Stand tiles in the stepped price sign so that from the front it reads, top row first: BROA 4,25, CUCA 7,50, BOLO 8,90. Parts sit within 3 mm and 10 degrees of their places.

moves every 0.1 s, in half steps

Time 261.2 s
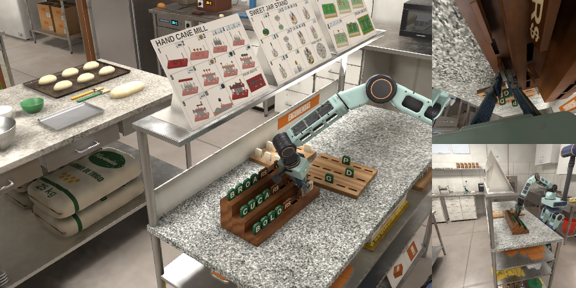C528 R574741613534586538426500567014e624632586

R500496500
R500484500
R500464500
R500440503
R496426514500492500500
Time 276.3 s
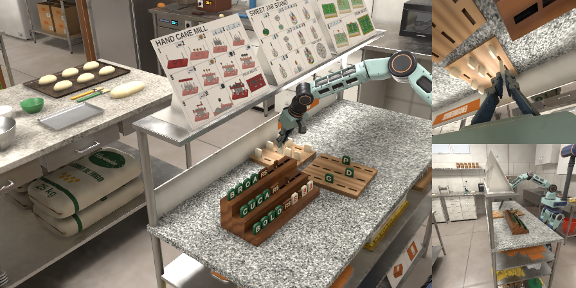C528 R559723670476591535418500443008e652625617

R519448437499562499500
R517454439500562497500e469472447
R517470439500562497500
R517488439499562499500
R519498437499562499500
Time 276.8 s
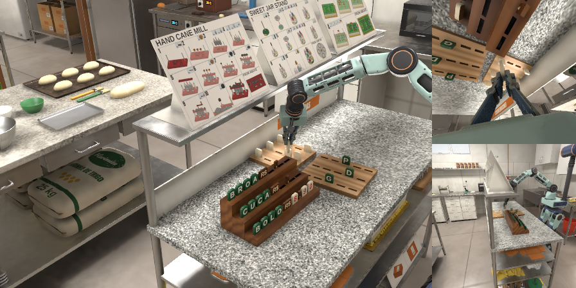C528 R565712652501591542400500503008e644617603

R518500436499560499500
R518500436499560499500
R519502437499562499500
R519512440501558499500e470524481
R514524447501550499500
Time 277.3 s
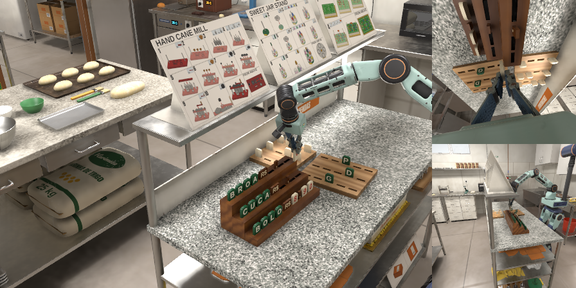C528 R570712635523591535417500556008e635621595

R510538469499530499500
R503544489497512500500
R501542499
R500530500
R500520500
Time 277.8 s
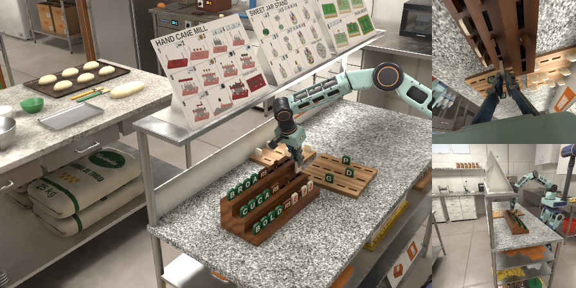C528 R571722630529591530426501568008e631626594

R500512500
R500508500
hold
R500502500
R500502500
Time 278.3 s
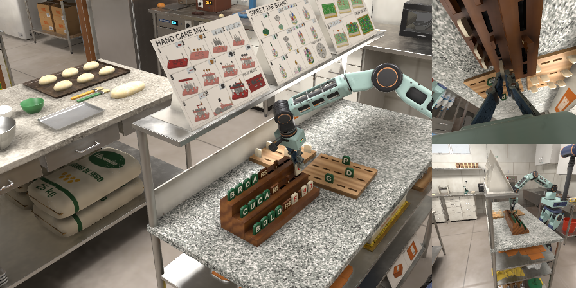C528 R571724630528591530426500567008e631627595

hold
hold
hold
R500502500
R500504500
R501508501
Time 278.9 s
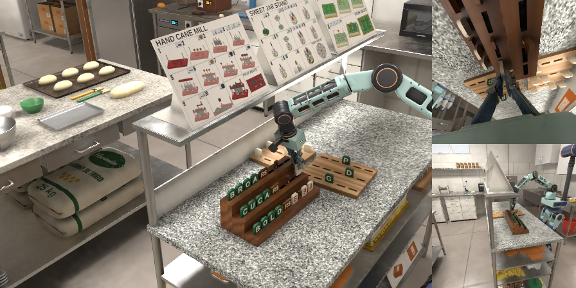C528 R571725630528591530426500567008e631627595

R501510501
R500512500
R500512500
R500512500
R500512500
